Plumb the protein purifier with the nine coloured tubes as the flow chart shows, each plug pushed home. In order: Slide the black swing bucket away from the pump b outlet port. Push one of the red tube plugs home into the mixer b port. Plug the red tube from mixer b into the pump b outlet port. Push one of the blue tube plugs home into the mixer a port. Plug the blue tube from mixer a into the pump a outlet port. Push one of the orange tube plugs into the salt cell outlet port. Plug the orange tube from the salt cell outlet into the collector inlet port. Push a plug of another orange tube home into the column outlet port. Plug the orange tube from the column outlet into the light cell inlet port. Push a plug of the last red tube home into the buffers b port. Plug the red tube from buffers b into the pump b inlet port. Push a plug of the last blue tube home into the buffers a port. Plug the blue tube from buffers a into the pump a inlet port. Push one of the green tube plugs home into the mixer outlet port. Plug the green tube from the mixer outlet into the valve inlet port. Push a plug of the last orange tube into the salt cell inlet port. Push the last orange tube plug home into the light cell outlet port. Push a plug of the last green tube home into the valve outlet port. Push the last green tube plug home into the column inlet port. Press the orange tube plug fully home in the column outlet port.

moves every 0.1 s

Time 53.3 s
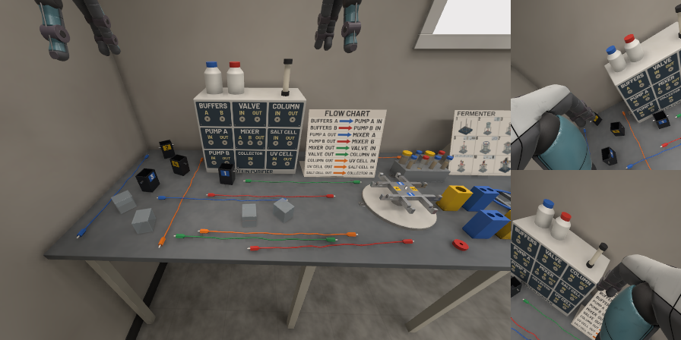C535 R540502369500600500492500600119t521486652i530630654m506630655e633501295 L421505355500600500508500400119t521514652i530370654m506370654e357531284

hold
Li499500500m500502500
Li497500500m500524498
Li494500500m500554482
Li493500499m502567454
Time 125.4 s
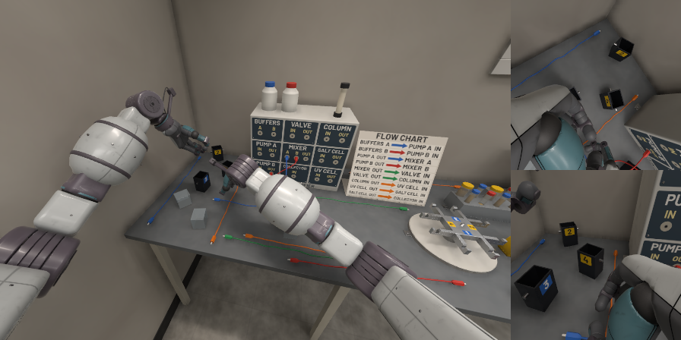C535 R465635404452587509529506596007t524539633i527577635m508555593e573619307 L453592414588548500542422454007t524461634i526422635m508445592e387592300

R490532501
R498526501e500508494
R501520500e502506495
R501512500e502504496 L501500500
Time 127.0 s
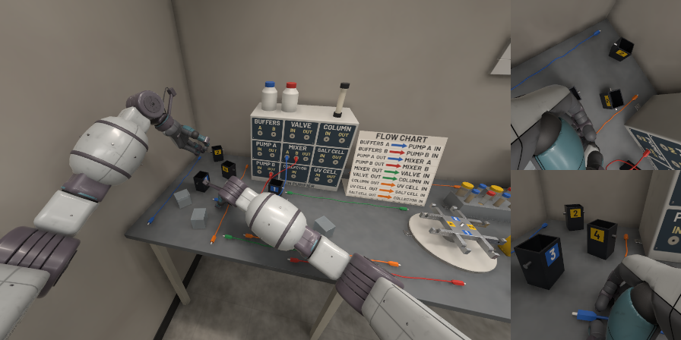C535 R460653405453587512529503596006t525540633i527577635m508555593e568624303 L453591414588548500542422454007t524461634i526422635m508445592e387592300

hold
Ri500496501
Rt499502500i500495500
Rt499502500i500495500
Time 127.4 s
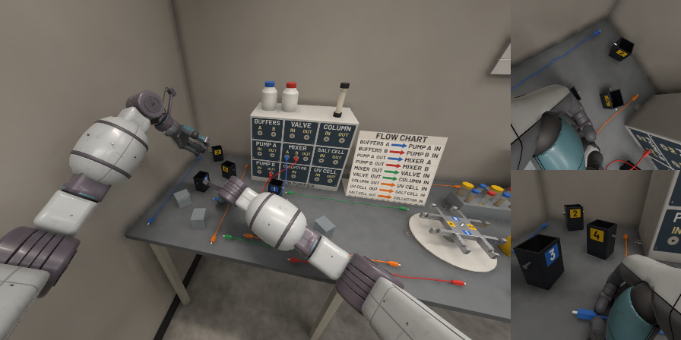C535 R460653405453587512530503596000t525545633i527572635m508555593e568624303 L453591414588548500542422454007t524461634i526422635m508445592e387592300

Rt499503500i501495500
Rt499499500i500501500
Rt500508496i502492496m500500498
Rt501517491i503484490m500499496
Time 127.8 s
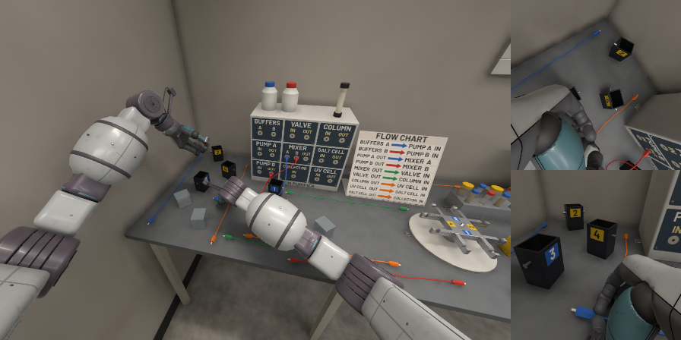C535 R460653405453587512530503595000t526546632i528569634m508555593e568624303 L453591414588548500542422454007t524461634i526422635m508445592e387592300

Rt502523487i504479486
Rt502521488i503482488m500500496
R501502501t502518491i503484491m501500496
R501498501t501516492i502487493m501500496
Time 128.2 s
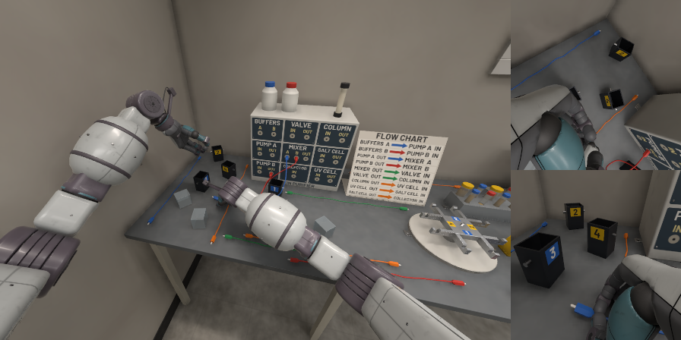C535 R460653404453588512530503595000t526550631i529564632m508554587e568625303 L453591414588548500542422454007t524461634i526422635m508445592e387592300

R500491501t501513494i502488494m500500496
R500483501t501512495i502489495m500500496e502493506
R500477500t500510496i501491496e503490508
R500474500t500507497i501494497m500501497
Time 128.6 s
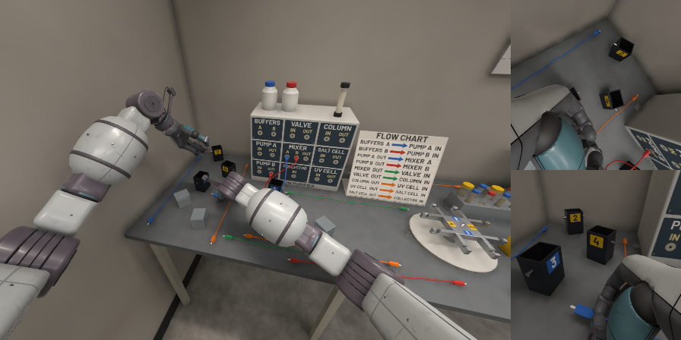C535 R460647405453588512530503595000t525550632i528565634m509554583e569622305 L453591414588548500542422454007t524461634i526422635m508445592e387592300

R500479500t500505497i501495498
R500490500m500501500
R500498500t500506497
Rt500504498i501496499m500500502
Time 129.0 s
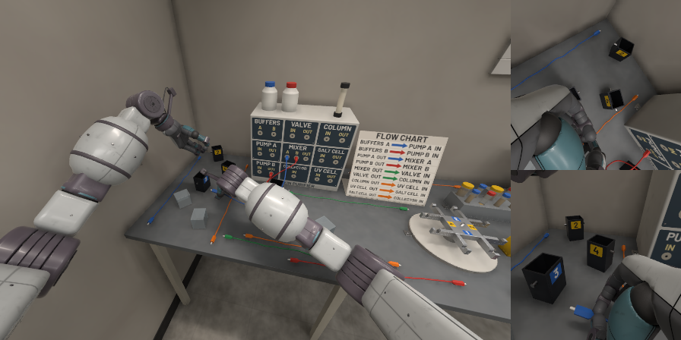C535 R460642404453588512530503595000t525549633i528565634m509555582e569621306 L453591414588548500542422454007t524461634i526422635m508445592e388592300

Rt499503499i500498499m500499503
R501491500500502501500t500503499m500499503
R502477500499504502500m500500503
R506467498499509503500e499494505
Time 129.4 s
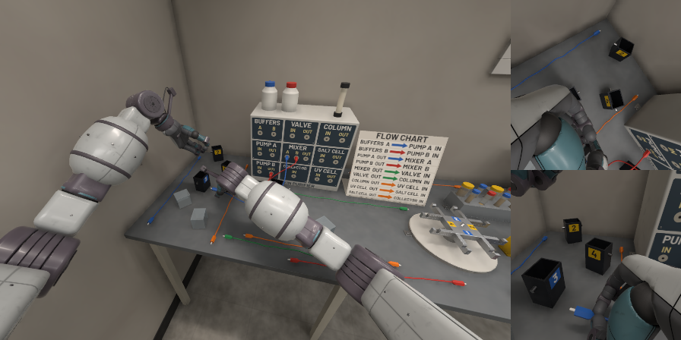C535 R460637404452587513532504595000t525549633i528566635m509554585e568620307 L453591414588548500542422454007t524461634i526422635m508445592e387592300

R511468497499514505500m500500502
R515471496498517506500
R517474496498518506500
R518474496499518506500m500500501
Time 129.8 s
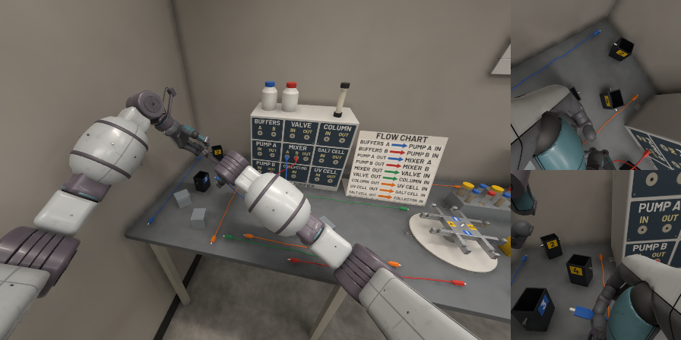C535 R466624403449583522552510585000t525549633i528566635m509554587e567620307 L453591414588548500542422454007t524461634i526422635m508445592e387592300

R518475496499518506500e496501500
R519475496499518506500m500500502e497499502
R520476497499518506500e503492506
R521478497499518506500e507489508
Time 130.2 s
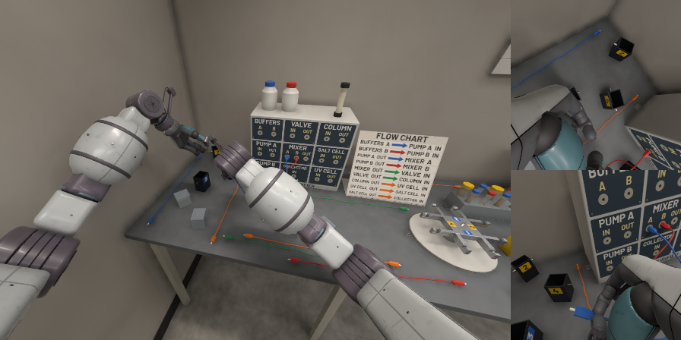C535 R474613402448578535571517568000t525549633i528566635m509554588e567620307 L453591414588548500542422454007t524461634i526422635m508445592e388592300

R523478499499518507500e504492505
R524482499499518507500e498499501
R525483500499518506500e496501500
R525486500499518506500e495501500
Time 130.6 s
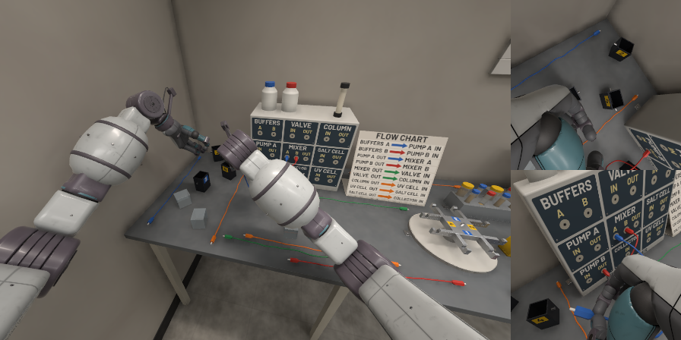C535 R485605402451573547584526548000t525549633i528566635m509554589e568618308 L453592414588548500542422454007t524461634i526422635m508445592e387592300

R526488502500519506500e496501499
R527491503500519506500e496502499
R528494504500518506500
R527500507500518506500
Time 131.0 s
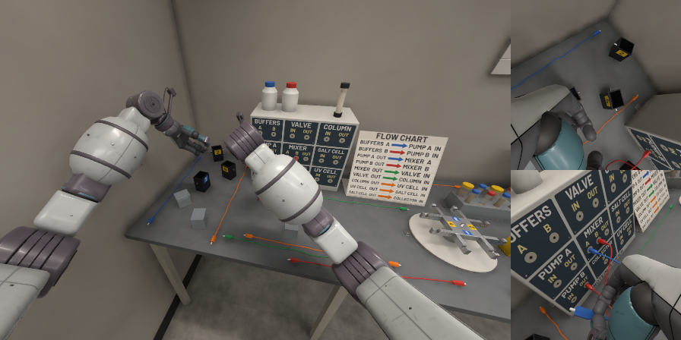C535 R495600404457569558590533527000t525549633i528566635m509554589e566619308 L453592414588548500542422454007t524461634i526422635m508445592e387592300

R526506510501519505500
R521513512501519505500
R515520512501518505500e489506496
R510524513501518505500e486506496
